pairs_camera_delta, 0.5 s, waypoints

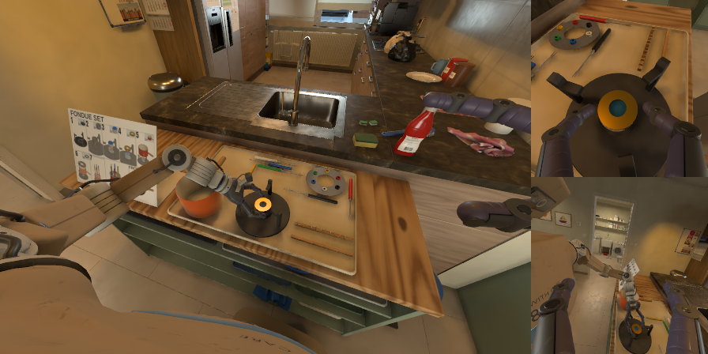R 173 -31 168, -94 -18 28, 31 -77 56, 126, tips 0 -74 146, 0 74 147. L -14 96 645, 71 47 52, 5 71 -71, 70, tips 0 42 146, 0 -44 147. Base. Head 22 45. Camera 586, 0 -70 -71

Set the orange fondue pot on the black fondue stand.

R: position x=+0 y=+0 z=+0 | L: position x=+0 y=-5 z=-5 rotation rx=+0.1 ry=-0.4 rz=-0.5 grip=-2 thumb thumb_x=+0 thumb_y=+0 thumb_z=+0 index index_x=+0 index_y=+2 index_z=+0 | base forward=+0 left=+1 turn_left=+0.0 | head pan=+0.1 tilt=-0.2
